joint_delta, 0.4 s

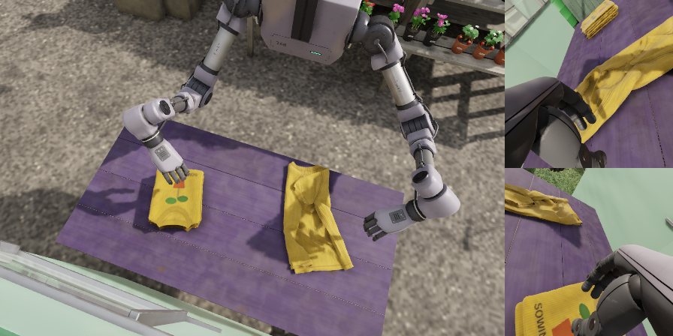R joints 38 16 98 53 -107 -37, 577 -255 159, 3 6 -100, 50 86 7, 36, tips 15 21 124, 23 73 125, 5 72 125, -13 73 122, -34 74 110. L joints 25 45 96 77 -91 -51, 527 418 120, 10 0 -99, -47 88 -5, 37, tips 15 -21 124, 23 -73 125, 5 -73 125, -13 -73 121, -34 -74 109. Torso joints 391. Base. Camera 908 110 1138, -39 -13 -91, -33 94 1

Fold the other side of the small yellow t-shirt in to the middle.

Rt500500500i500500500r500500500l500500500 L557431444429468495516t500508500i501492500m500492500r499491500l498492500 B500500500
